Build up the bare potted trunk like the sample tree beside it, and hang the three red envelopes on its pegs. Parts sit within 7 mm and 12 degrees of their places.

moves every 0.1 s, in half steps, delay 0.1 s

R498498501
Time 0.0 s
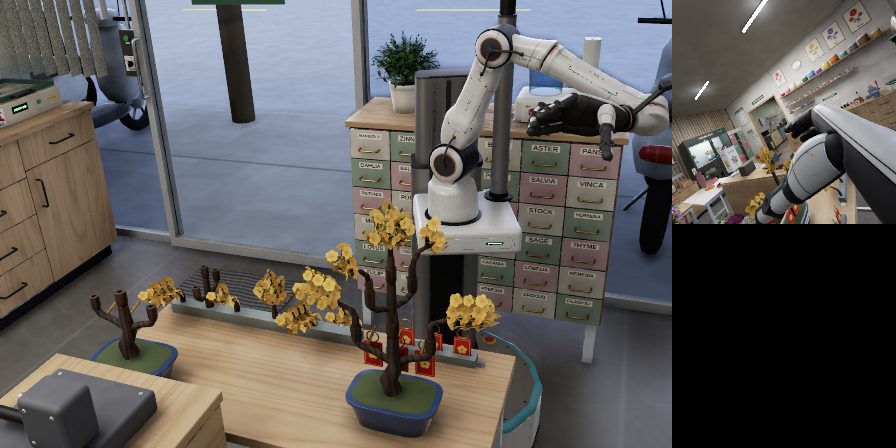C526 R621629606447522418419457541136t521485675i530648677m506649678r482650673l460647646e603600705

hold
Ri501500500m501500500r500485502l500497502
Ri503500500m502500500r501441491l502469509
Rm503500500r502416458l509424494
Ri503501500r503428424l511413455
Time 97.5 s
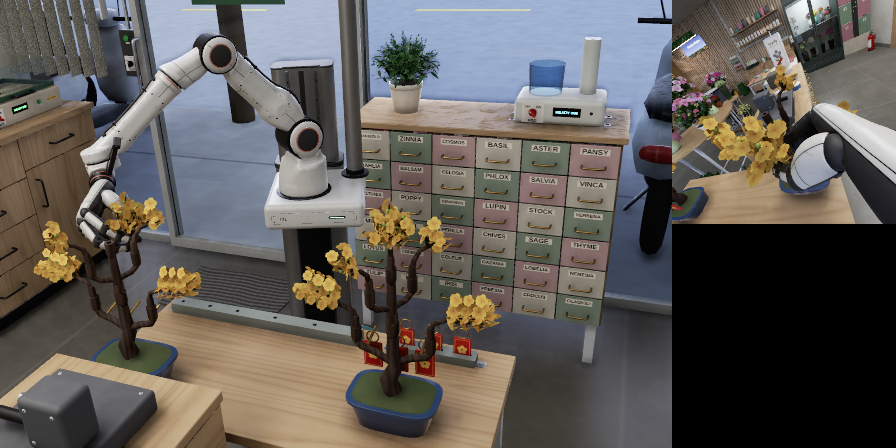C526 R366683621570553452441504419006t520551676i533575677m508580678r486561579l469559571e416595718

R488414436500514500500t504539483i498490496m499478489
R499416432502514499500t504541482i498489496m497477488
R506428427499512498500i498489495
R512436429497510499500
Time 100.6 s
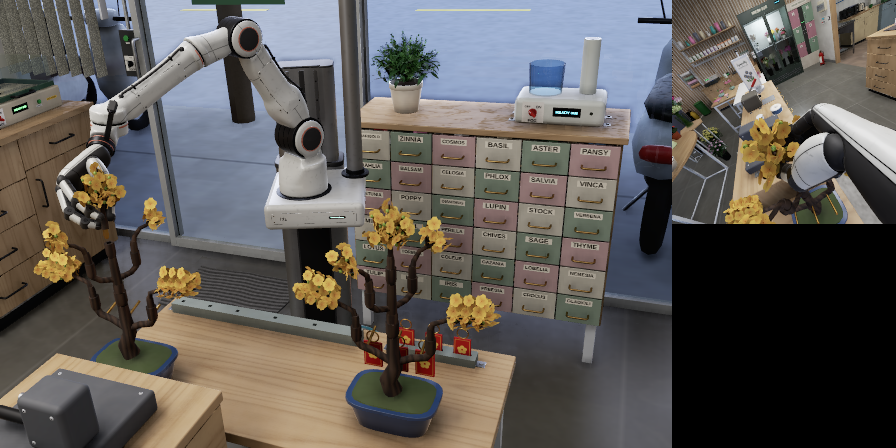C526 R363655594550558436418507443006t518552676i533576677m509582679r486561579l469559571e434586717

Rm499490496
R501498502i500500499m499489495
hold
hold
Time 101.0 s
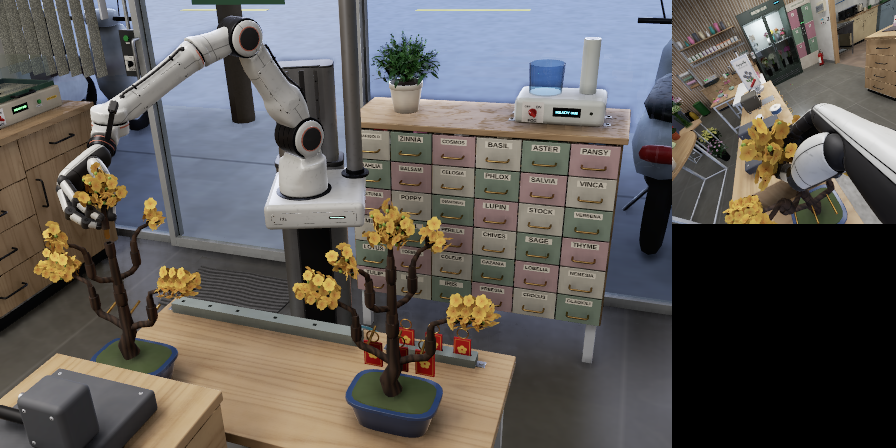C526 R363655594550558435418507443007t519551677i534576678m510581679r486561579l469559571e434586717

R505498504503506501500
R506500506504512502500
R509502506505514504500
R509504506505516504500t501510497i500498500m499491496
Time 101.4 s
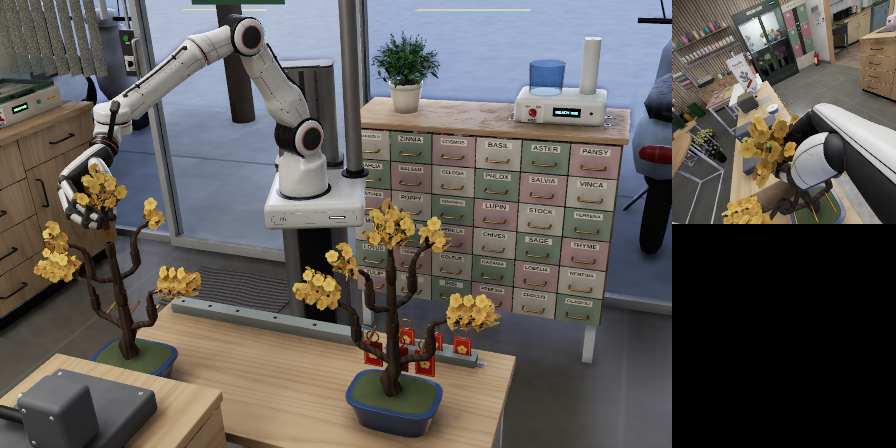C526 R364655594547559434416508447007t520551677i533577677m510581678r486561579l469559571e436585718

R507502507505516504500m499490496
R507502507505512504500t501512497
Rt501511497
R502500503501502502500m499491496
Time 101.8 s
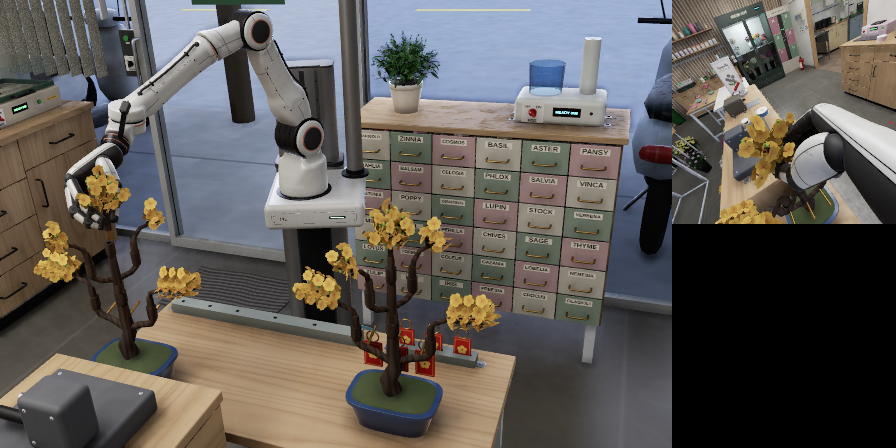C526 R364656595538562432410507456007t520550677i534577678m510580678r486561579l469559571e441582720

hold
Rm499492496
hold
hold
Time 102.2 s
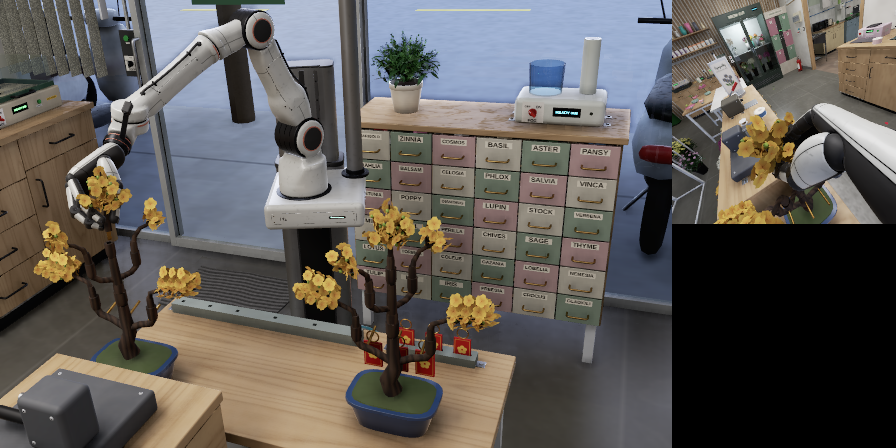C526 R364657596537563431410506458007t521550677i534577678m509580678r486561579l469559571e441582721

R499498498499496498500
R498498497499490498500
R495500496501488497500
R496500498501488497500
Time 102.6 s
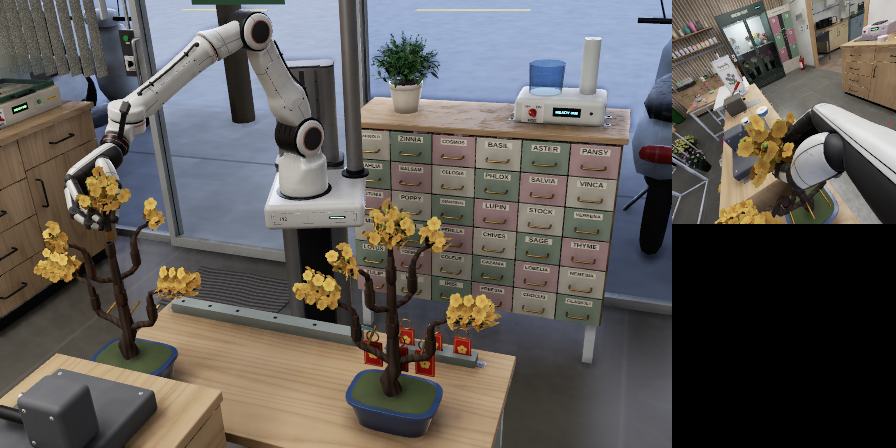C526 R364657595539562433411507454007t521550677i534577678m509580678r486561579l469559571e440583720

hold
hold
hold
hold
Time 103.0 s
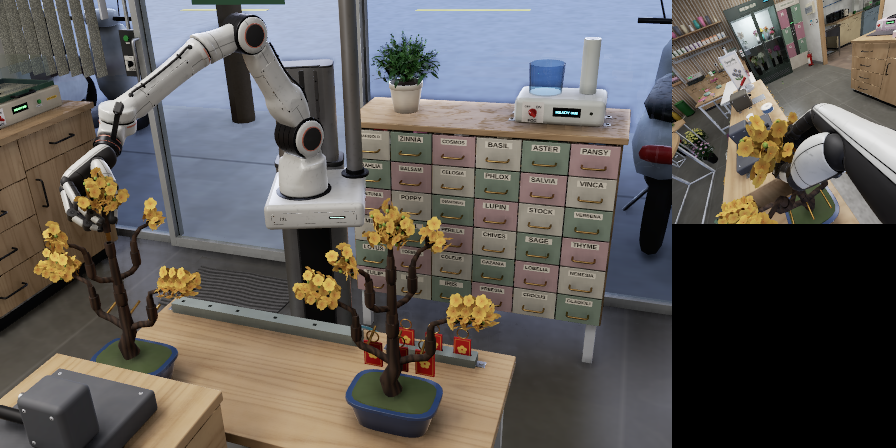C526 R364657594544562435414508450007t521550677i534577678m509580678r486561579l469559571e437584718

hold
R501504502499498498500
R500508500
R498510501500498500500t502511497i500499500
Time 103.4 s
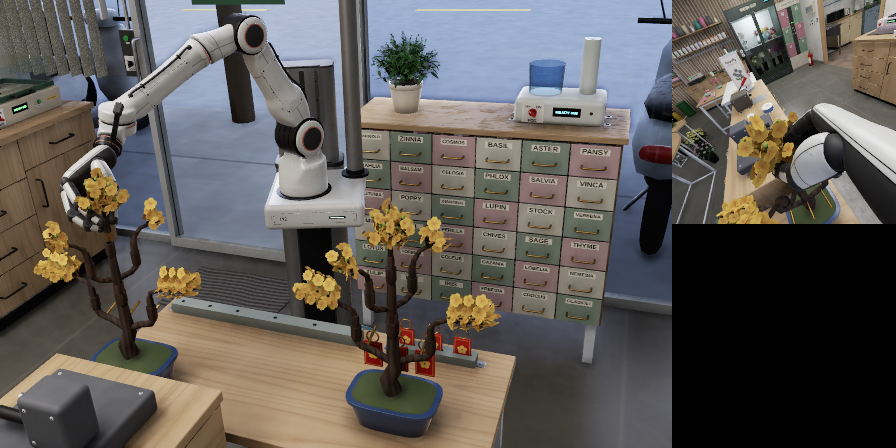C526 R364657594544562435414509449007t521550677i534577678m509580678r486561579l469559571e437584718

R501508502500496500500
R501506502
hold
R501496502
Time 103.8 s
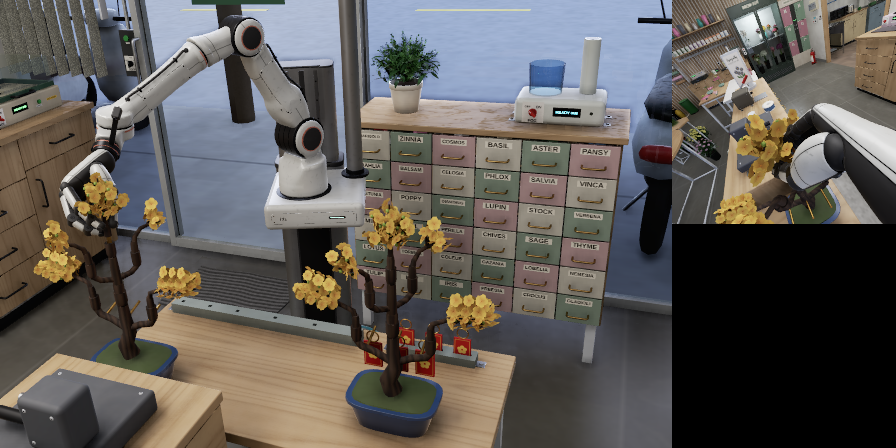C526 R363660594546562436415509448007t522550677i534578678m509580678r486561579l469559571e435585717

hold
hold
hold
R501508502502500499500
R501516502503500498500
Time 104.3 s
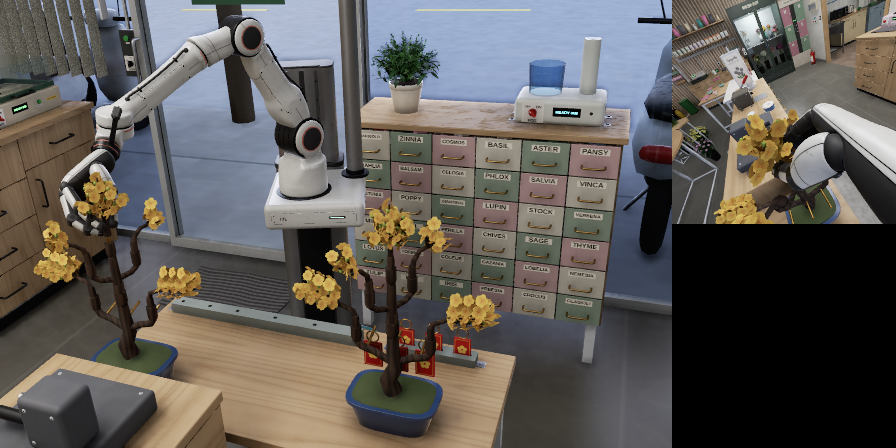C526 R363660594546562436415509448007t522550677i534578678m509580678r486561579l469559571e435585717

R502516499
R503510501
R501506502
hold
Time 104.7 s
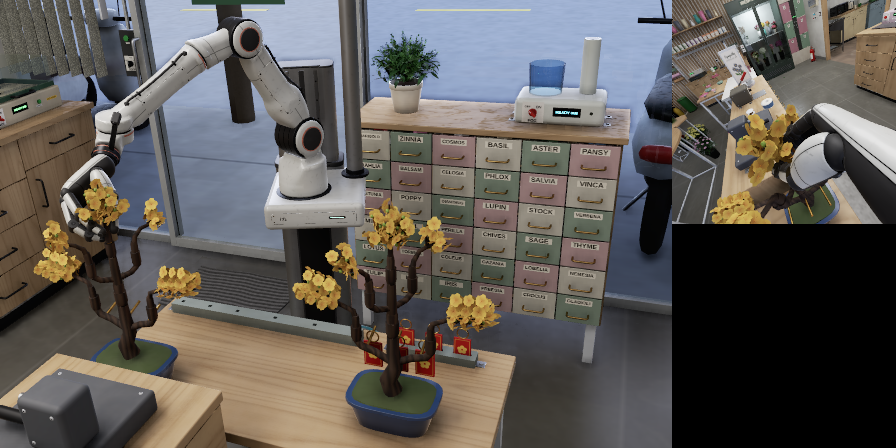C526 R363663594547562437415511448007t522550677i534578678m509580678r486561579l469559571e434586716

hold
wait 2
R504498502t500506499i500499500m500496499
R504498502502500499500t500499500i500499500m500499500
Ri500501500m500501500
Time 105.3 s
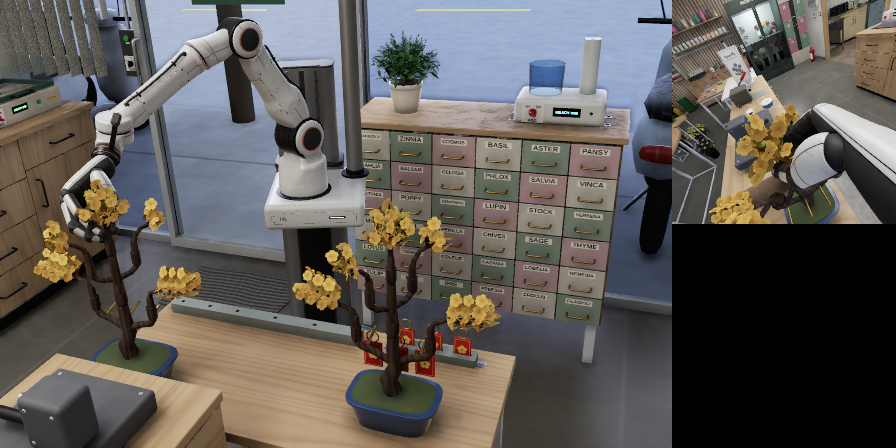C526 R363663594547562437415511448008t522550677i534578678m509580678r486561579l469559571e434586716

Rt500499500i500502500m500502500
Rt500499500i500504500m500503500
Rt500498500i500504500m500503500
Rt500495500i500509500m500506500r500498505l501497503
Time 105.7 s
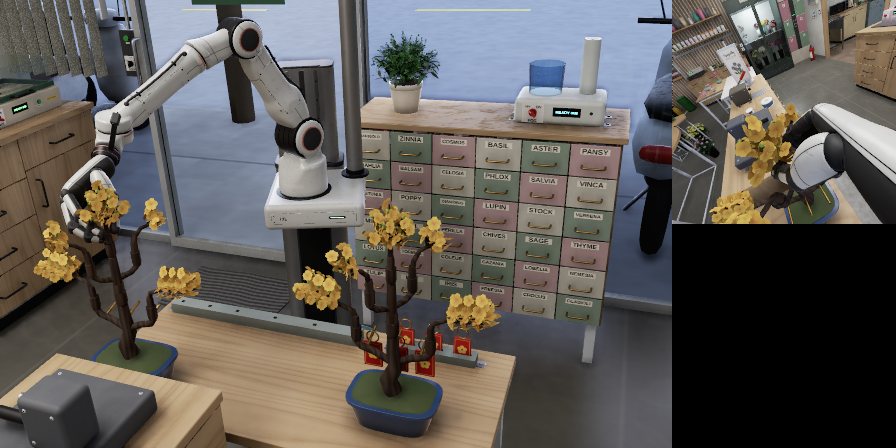C526 R363663594547562438415512448013t522548677i534580678m509583678r486561579l469559571e434586716

Rt500497500l501497508
Rt500499499r500497510l501498506
Rr500499506l500501506
Rr500500505l501499506
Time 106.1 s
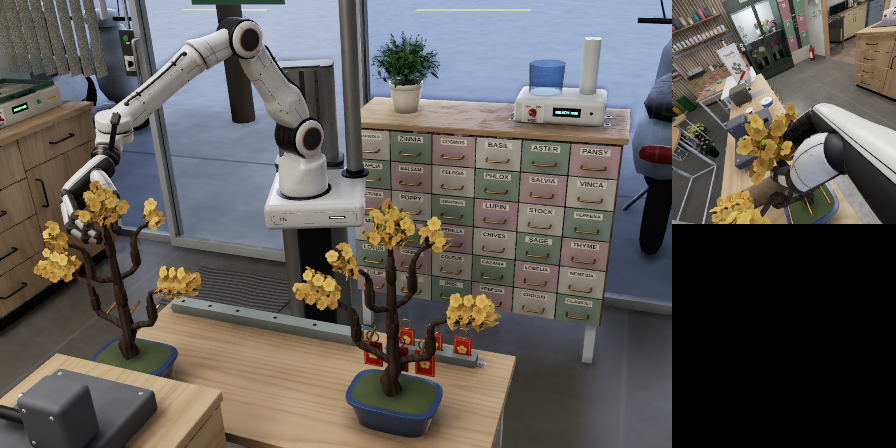C526 R363663594547562438415512448022t521545677i534588678m509588678r486558587l469556578e434586716

Rr500500503
Rr500500503l501499504
Rr500500503
Rr500499502
hold
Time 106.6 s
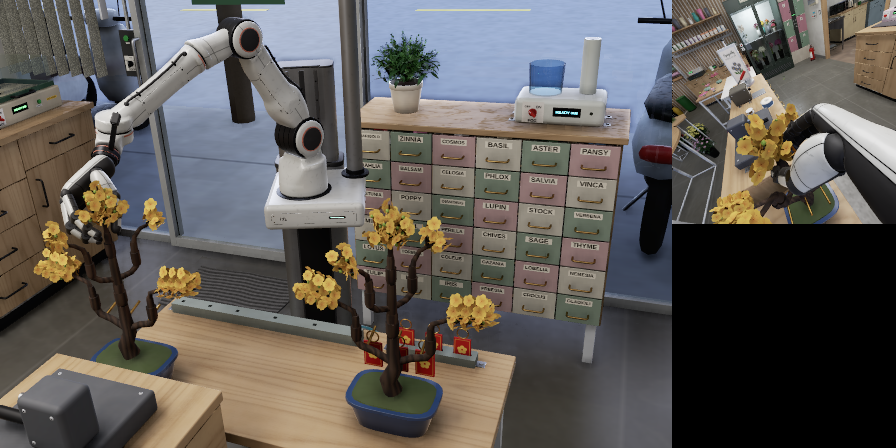C526 R363663594547562438415512448022t522545676i534588678m509588678r486558593l470556585e434586716

Rr500499501
R496494512498500501500t500494501i500505500m500506500
R485486533497500502500t500489501i500511500m500511500
R477478557495502503500t500489500m500511500
R471476578493502504500
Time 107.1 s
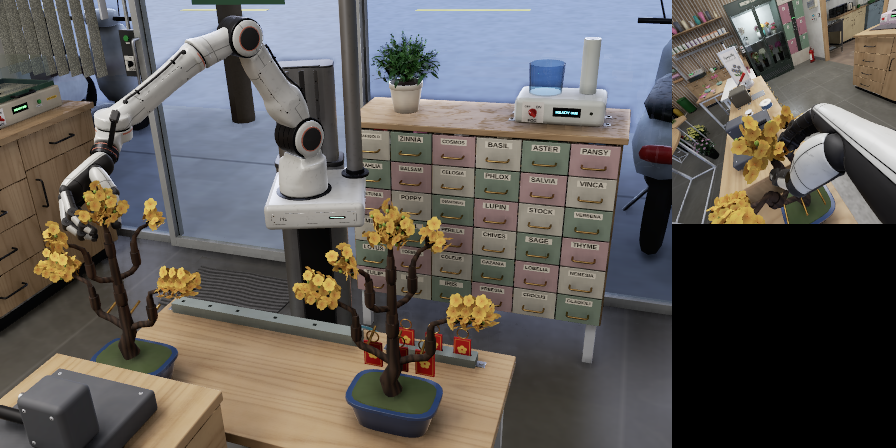C526 R361662599546562436415510448037t521538677i534596678m509596678r486557594l470556585e434586717

R489496580493504504500
R527530566497510502500
R564552542497514499500
R587554525499512498500
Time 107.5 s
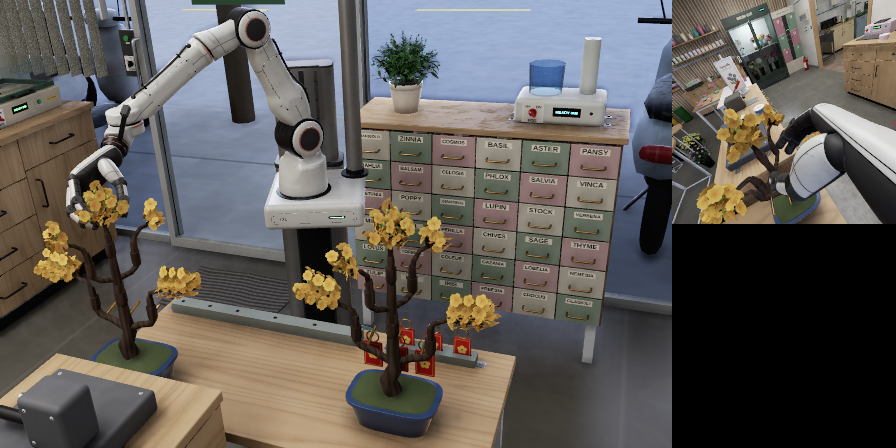C526 R361664613540560431412505453045t521533677i534599678m509600678r486557594l470556585e439582725

R596550517502508499500
R602542516502506499500
R602536519502502496500
R599532522502500496500
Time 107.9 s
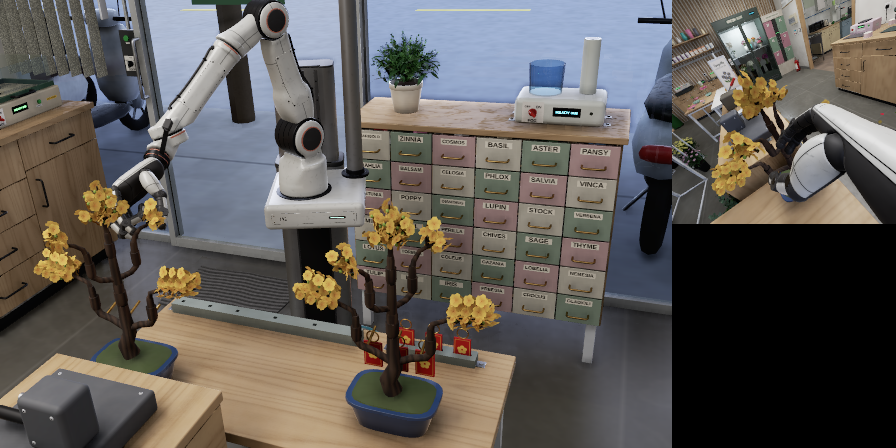C526 R379673617536560428409506459045t521533677i534599678m509600678r486557594l470556585e451577731

R599526522
R598516516502498499500
R585508510
R564502507501498502500
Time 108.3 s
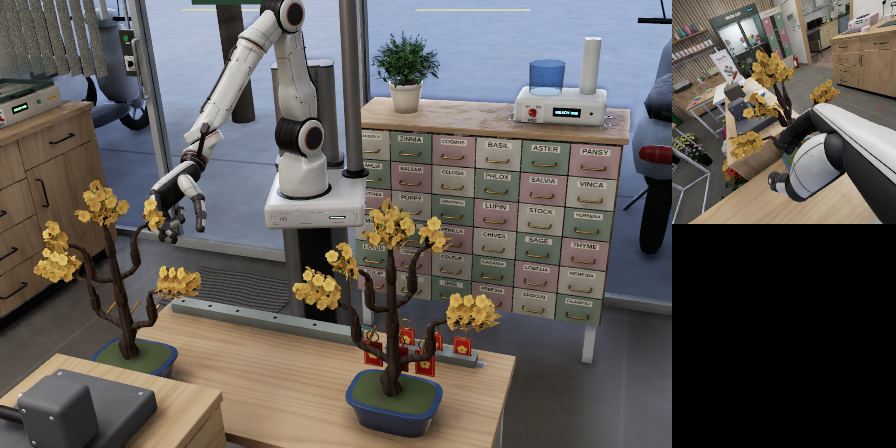C526 R403679621536560428408507460045t521533677i534599678m509600678r486557594l470556585e462575739

R538498504
R514498500
hold
hold
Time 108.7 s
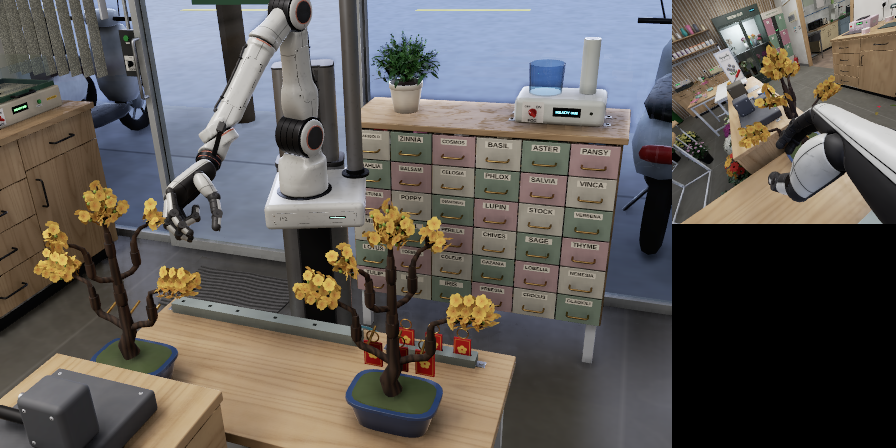C526 R410679622535561429408506460045t521533677i534599678m509600678r486557594l470556585e467575744

R500500500
Rt500499500i500503500m499499499
Rt500489502i498515502m498487492
Rt499471503i495528503m498472470
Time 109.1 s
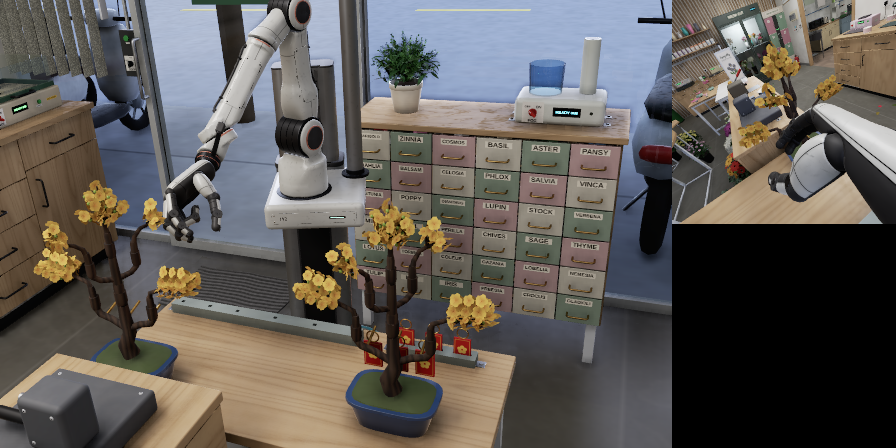C526 R410679622536560429409507460045t521533677i534600678m509600678r486557594l470556585e466575743

Rt500461500i492535500m500464444
Rt500464497i490529497m501477442
Rt501477496i492521495m501494465
Rm501498487
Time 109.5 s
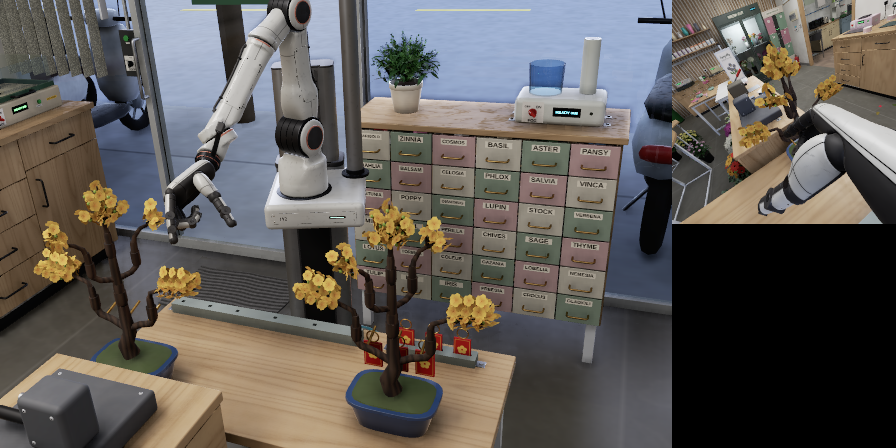C526 R410679622536560429409507460089t521491677i524641679m508562616r486557594l470556585e466575743

Rm500499493
Rt500499500
hold
hold
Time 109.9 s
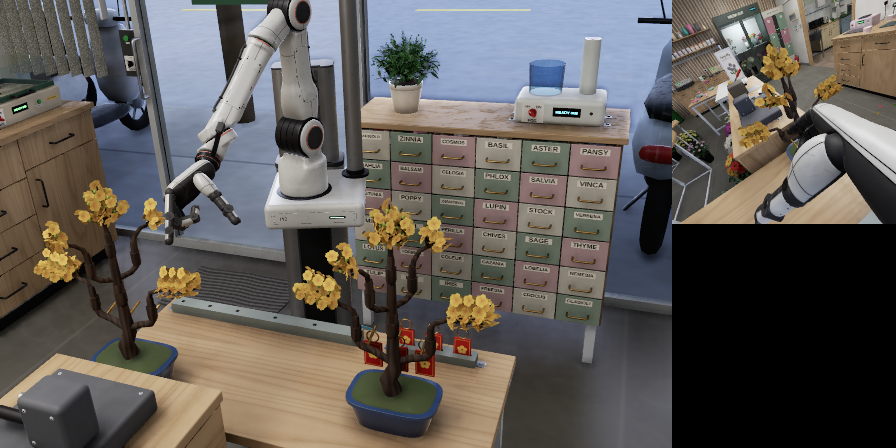C526 R410679622536560429409507460099t522484675i521648676m508561606r486557594l470556585e466575743

R499498503t500507502i500498501
R499496503t500512502i500493502
Rt500512501i500489501
Rt500511500i500488501
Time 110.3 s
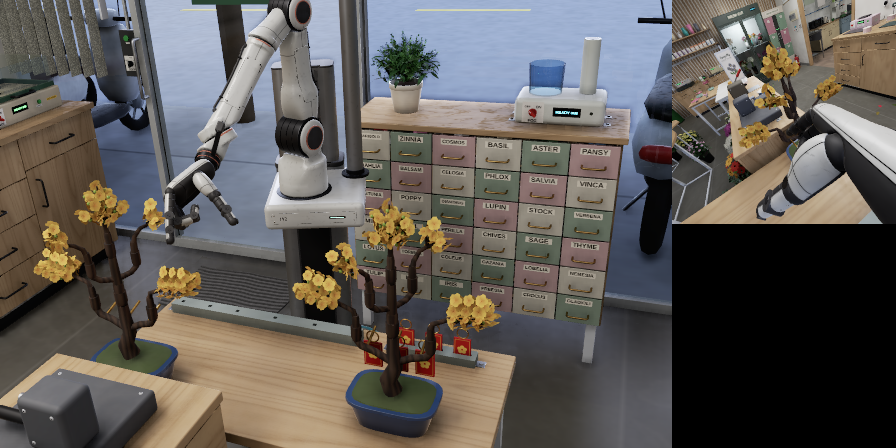C526 R410679622536560429409507460088t522493677i521643678m508561605r486557594l470556585e467575743

Rt500509500i500489500
Rt500511500i500488500
Rt500511500i500489500
Rt500510500i500489500
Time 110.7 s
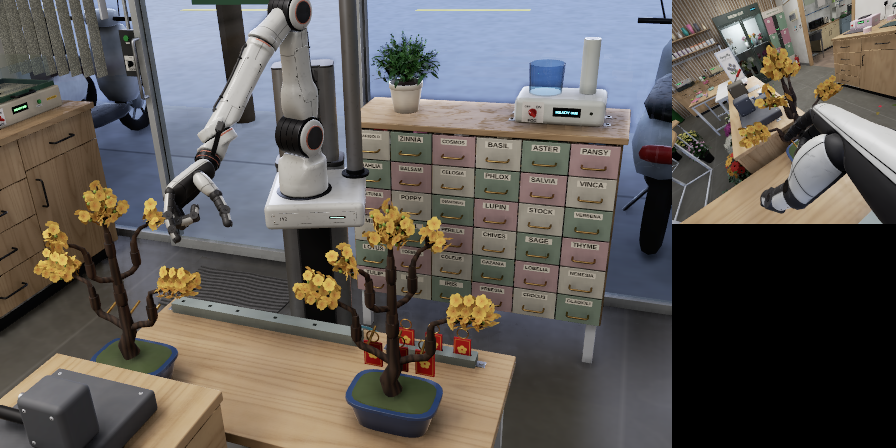C526 R410679622536560429409507460067t522506677i521627678m508561605r486557594l470556585e467575744

Rt500510500i500489500
R498500501t500509500i500489500
Rt500509500i500488500
Rt500509500i500488500
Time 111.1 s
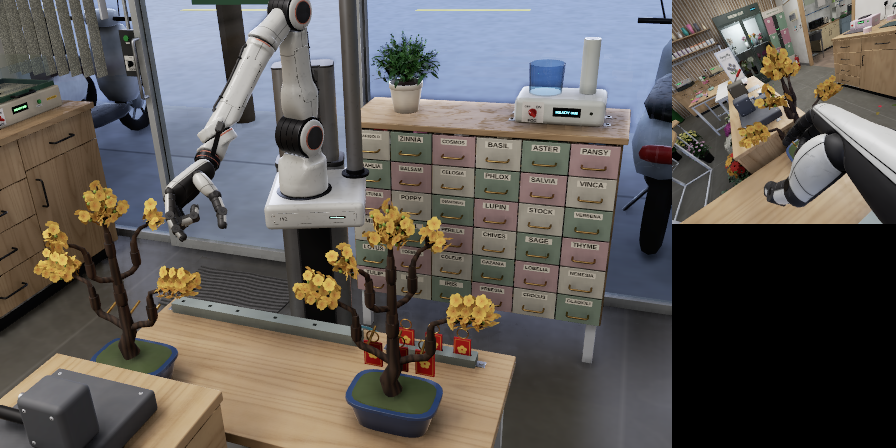C526 R410679622536560429409507460048t522518677i521613678m508561605r486557594l470556585e467575743

Rt500509500i500489500
Rt500509500i500494500
Rt500500499
Rt500504499i500493499m500501499r500500499l500500499
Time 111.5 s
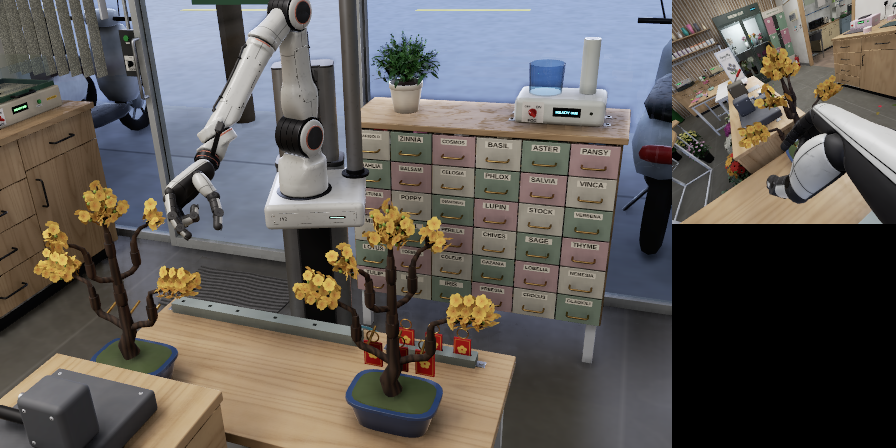C526 R409679622536560429409507460032t522529677i522602678m508561605r486557594l470556585e467575743

Ri500498500m500501500r499500500l500499500 B500506500
Rt500503500i500497499l501500500 B500519500
R504498500t499499500i499501500r500500501l501500500 B499535500
Rt500499500 B499547500
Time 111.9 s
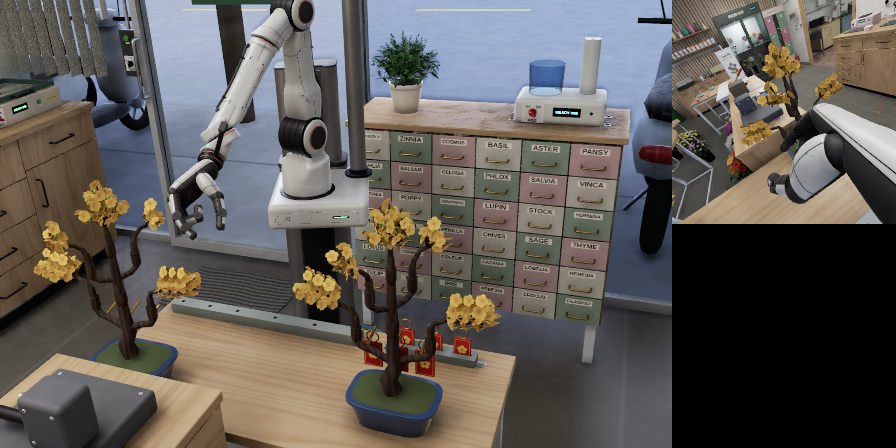C526 R414679622536560429409507459029t522531676i522599678m508562605r485557593l470555585e470575743

Rt500504500i500495500m500500499r500500499l500500499 B499555500
Rt501510499i501490498m500500495r500500496l500500496 B499556500
Rt500500501i500501500m500500501r500500501l500500501 B499554500
Rt499499501r500500502l500500501 B499547500
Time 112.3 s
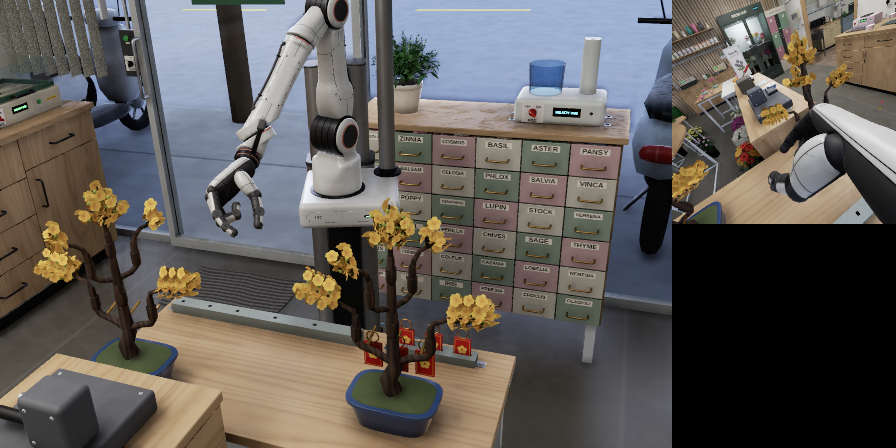C526 R435679621536560429409507460024t522534676i522595678m509562603r486557592l470556583e492575742

Rt499497501m500500503 B499535500
Rm500500501 B500521500
hold
hold
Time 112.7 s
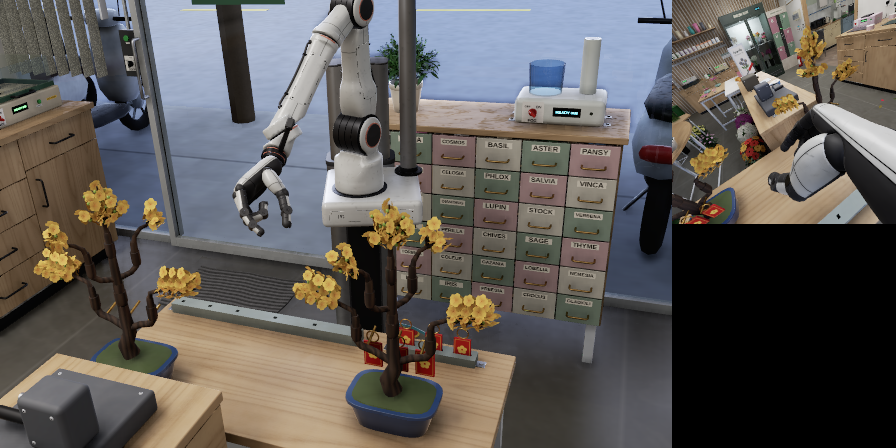C526 R452679620535561429409506460027t521533677i522600678m509562605r486557594l469555584e509575741

hold
hold
hold
hold
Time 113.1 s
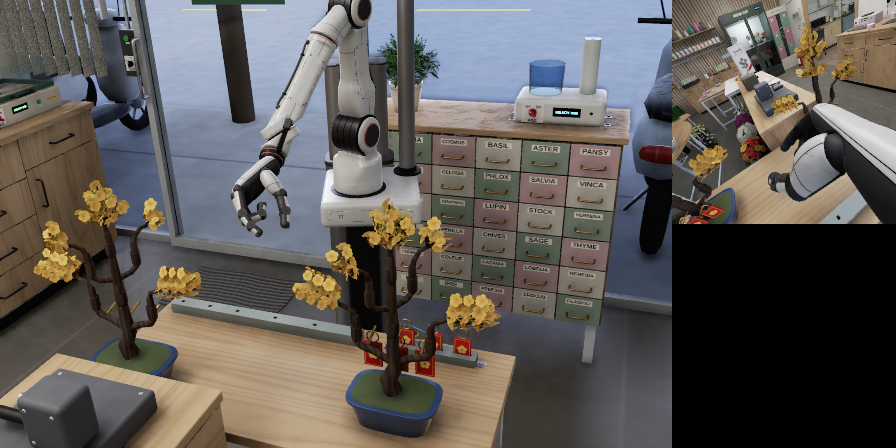C526 R451679620536560429409507460027t521533677i522600678m509562605r486557594l469555584e508575741

hold
R500500496498504501500
R498502489498508501500
R499504484498510501500
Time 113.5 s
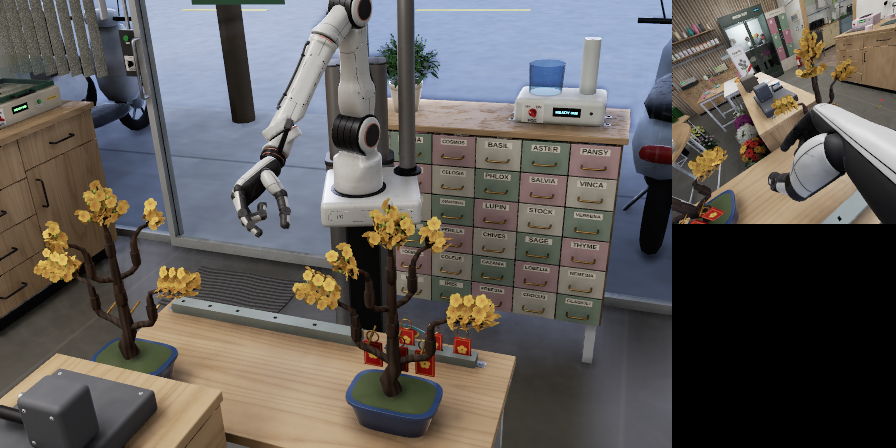C526 R451679619534560428408506461027t521533677i522600678m509562605r486557594l469555584e508575741

R498504482497512499500
R501504483497512499500
R504504483497512499500
R507504484497512499500
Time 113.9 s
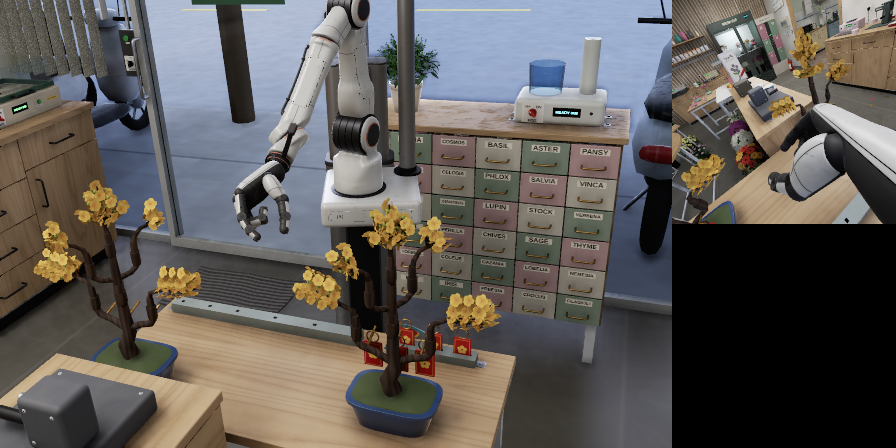C526 R451680616529559425405506468027t521533677i522600678m509562605r486557594l469555584e507575739

R509508485499512498500
R515510483499512498500
R520512483499510498500
R527518483499510498500
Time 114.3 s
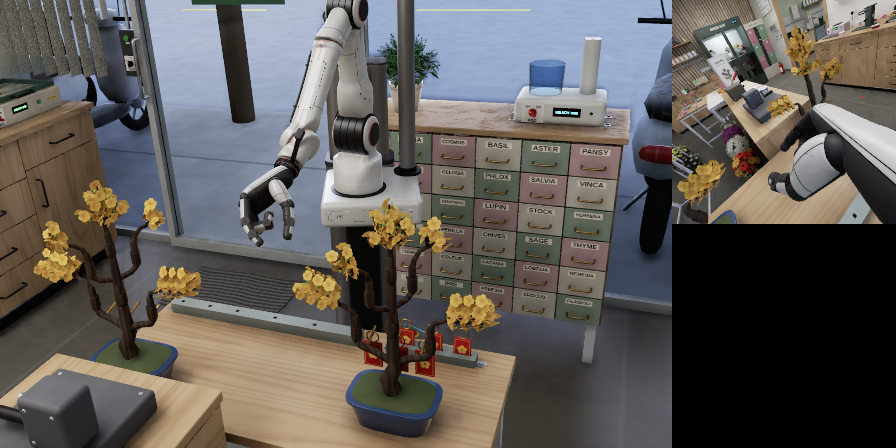C526 R452682611523558422403506477027t521533677i522600678m509562605r486557594l469555584e506575737

R536524482499510498500
R547532480499508498500
R558536480500508496500
R573544480501508497500
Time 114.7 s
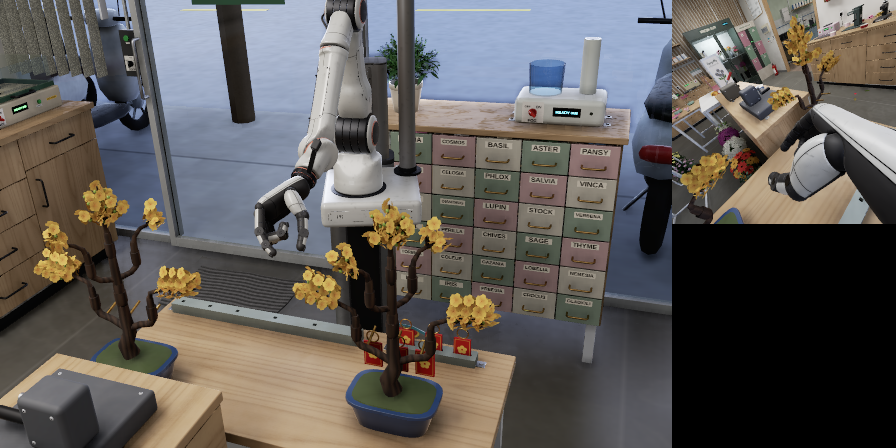C526 R461688607517557420402507484027t521533677i522600678m509562605r486557594l469555584e505576731

R585550484501508497500
R592554489502506496500
R593552491503506498500
R597552493502506499500
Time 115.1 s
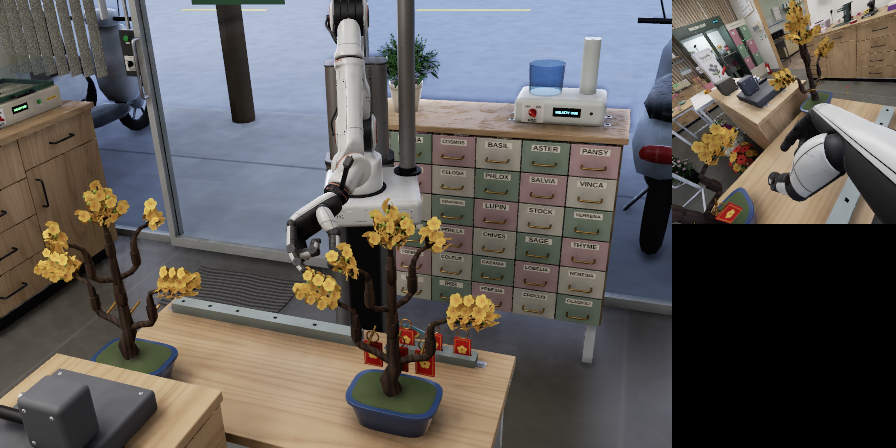C526 R480699603513558420401509490027t521533677i522600678m509562605r486557594l469555584e507578720

R598552497502504499500
R598550502503504498500
R599548504503504498500
R599548506502504499500
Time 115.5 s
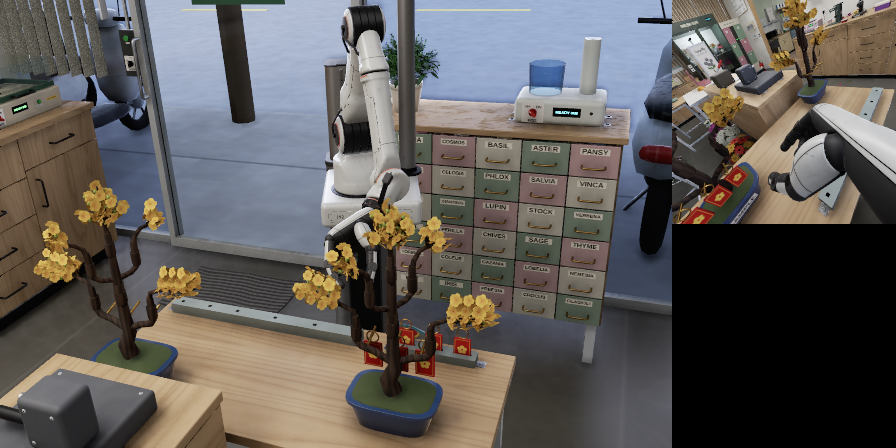C526 R501710603509560420401509495027t521533677i522600678m509562605r486557594l469555584e516582707

R597548507501506497500
R596546510501506497500
R599546511500506500500
R596544513500506500500
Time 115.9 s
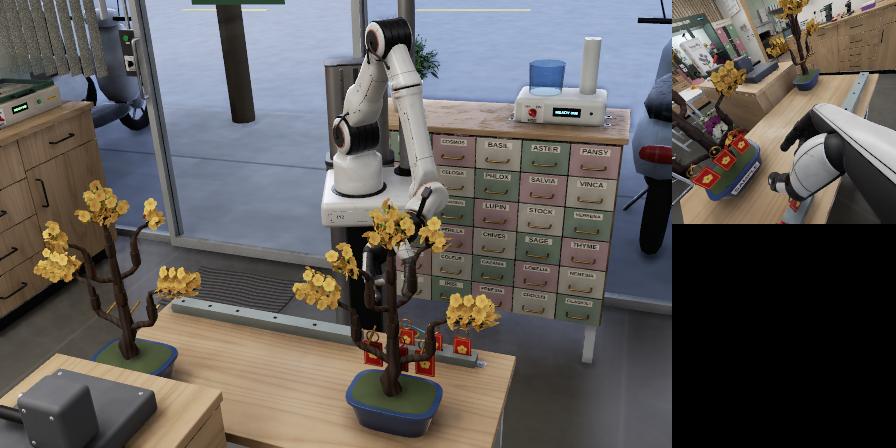C526 R523721604505560420400509501027t521533677i522600678m509562605r486557594l469555584e530590698

R598544516500506500500
R599544518498508501500
R598544516498512501500
R594544514497516502500
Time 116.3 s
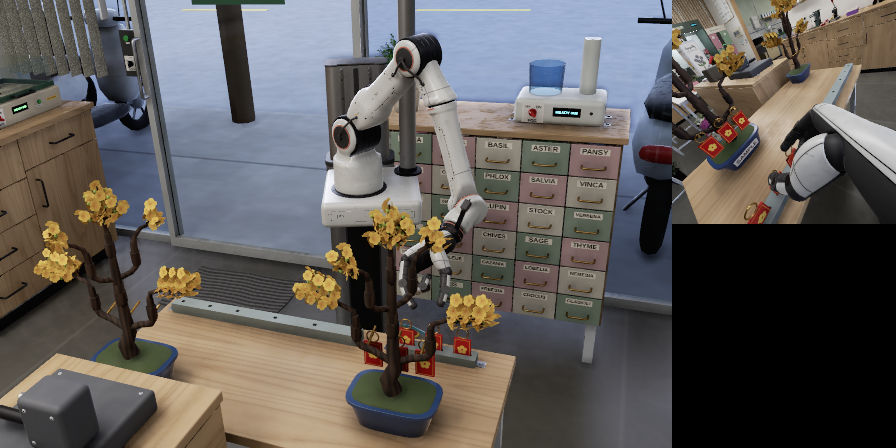C526 R544731608498559420401507508027t521533677i522600678m509562605r486557594l469555584e548600694

R588542508496520505500
R571536500496524505500
R553530490494526506500
R528526477494526506500
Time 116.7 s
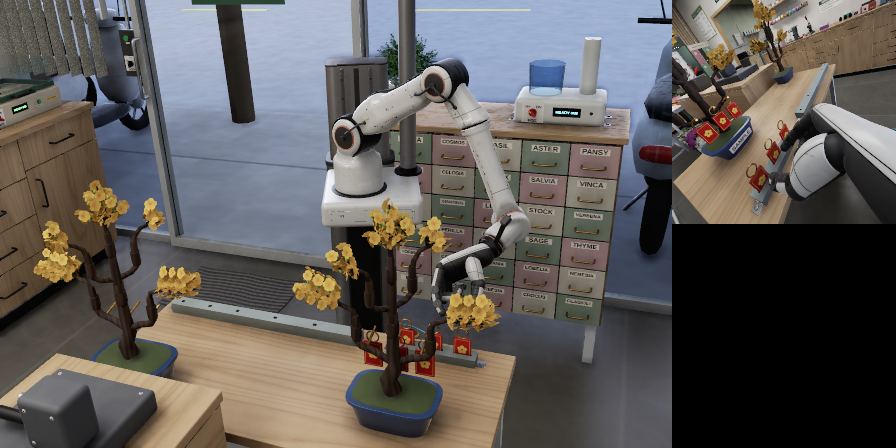C526 R562740609481557420403503525027t521533677i522600678m509562605r486557594l469555584e565617691

R510526468496524505500
R495524463498514504500
R485520465498504501500
R489510479
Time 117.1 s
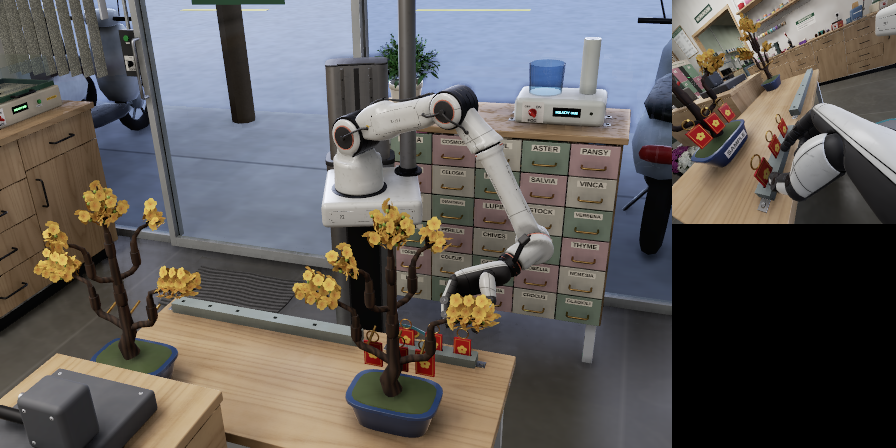C526 R563745603466554423408499539027t521533677i522600678m509562605r486557594l469555584e570633685

hold
R498496501
hold
hold
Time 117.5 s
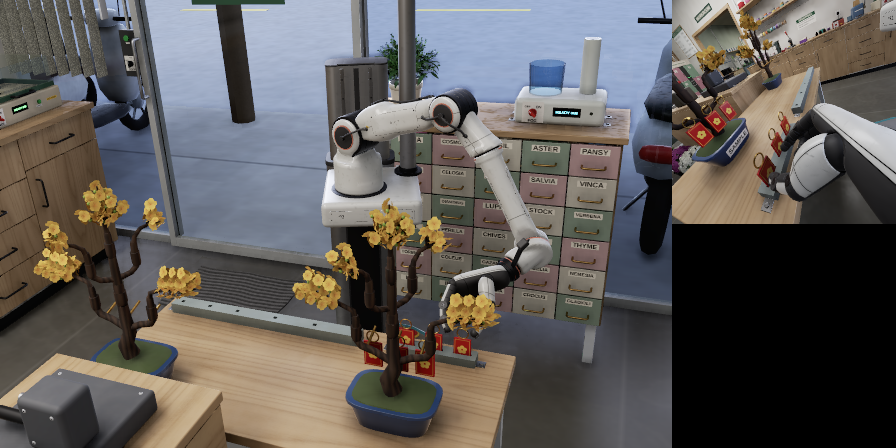C526 R562746601467554422408500539027t521533677i522600678m509562605r486557594l469555584e570635684

hold
R496496500
hold
hold
hold
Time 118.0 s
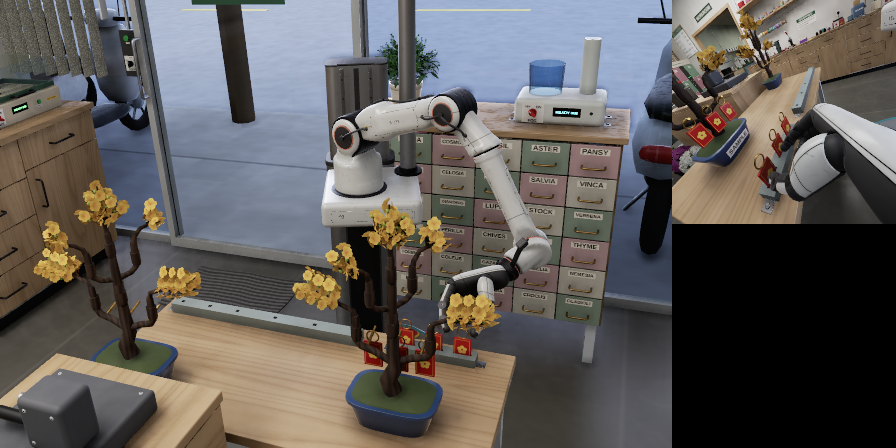C526 R562746601467554422408500539027t521533677i522600678m509562605r486557594l469555584e570634684

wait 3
R502504489
R508510476498500501500
R505514471
R499514472498500501500
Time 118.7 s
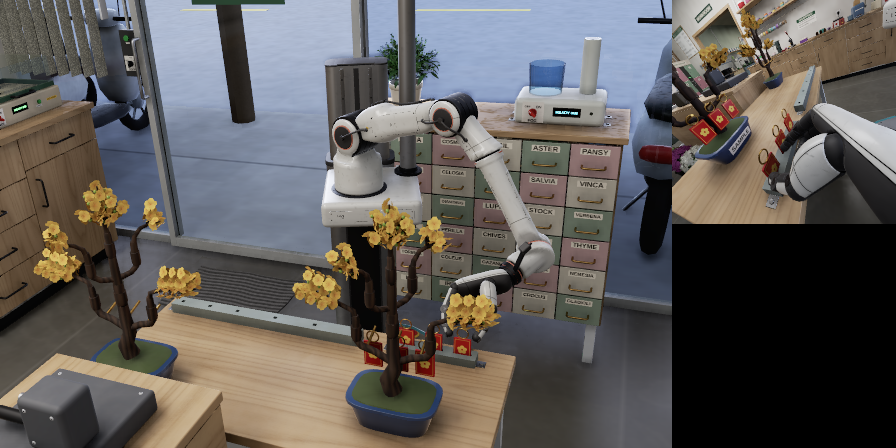C526 R563747598467553422408500539027t521533677i522600678m509562605r486557594l469555584e570637683

R493514474
R490512480
R494506490
hold
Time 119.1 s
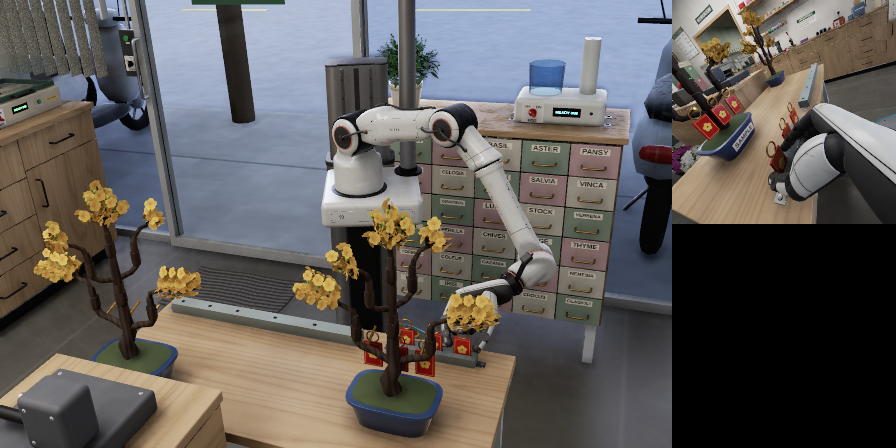C526 R562751592466553422408499539027t521533677i522600678m509562605r486557594l469555584e569643679

hold
hold
R498496501t500504500i499498500
R498494501t500506500i499496500
Ri500496500
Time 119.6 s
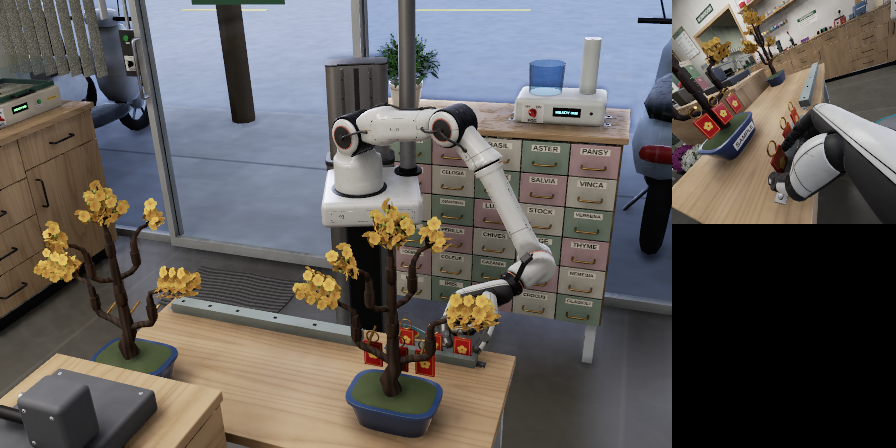C526 R562751592467553422408499539026t521534677i522600678m509562605r486557594l469555584e569643679

R498492504i500495500
R500474507t500504499r500500499
R500454507t501509498i501491498m500500496r500501496l501501497
R492440503t502515496i502486496r500500496l501501496
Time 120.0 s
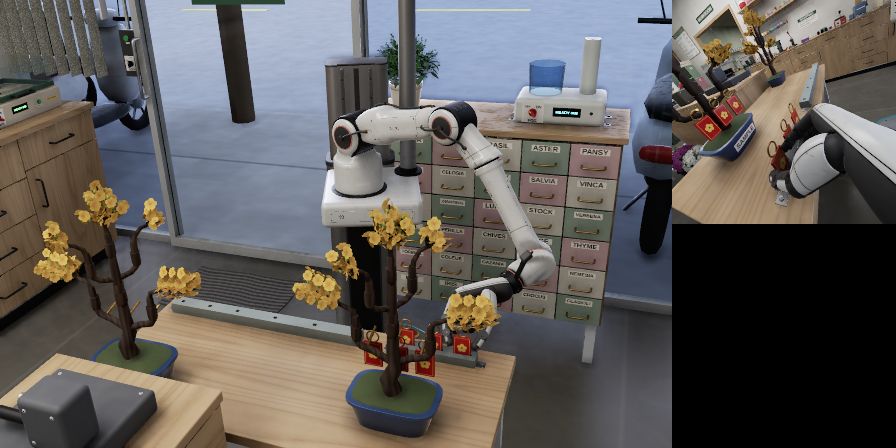C526 R562749592467553422408500539021t521537677i521598679m509562605r486557594l469555584e569641680

R476436496t501514496m500500495r500500496
R456440490t501516496i502485496m500500495r500500496l501501496
R434446489r500500496
R415456497m500500496r500501496l501501497
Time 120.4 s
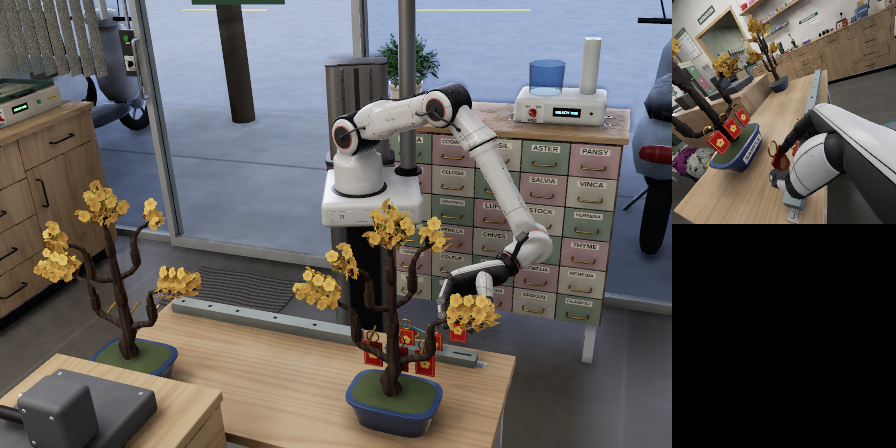C526 R559737592467553422408500538019t521539676i522596678m509562600r486557590l470556581e564629681

R404466509500502500500m500500496r500501496l500501497
R396476516500504500500
R395484517500506500500m500500496r499501496l500501497
R396492516m500501496r499501496l500501497
